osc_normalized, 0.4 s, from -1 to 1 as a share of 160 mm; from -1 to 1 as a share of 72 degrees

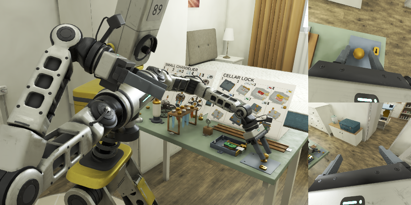R 252 -294 492, 90 13 -42, 24 -95 22, 110. L 539 337 40, 54 -26 -80, -42 -91 0, 56. Base. Camera 409 -784 652, -31 89 -34, 95 33 0

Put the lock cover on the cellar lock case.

[0.000, 0.000, 0.000, 0.000, 0.000, 0.000, -1.00, -0.003, -0.001, -0.093, 0.000, 0.000, 0.000, -0.02, 0.000, 0.000, 0.000]
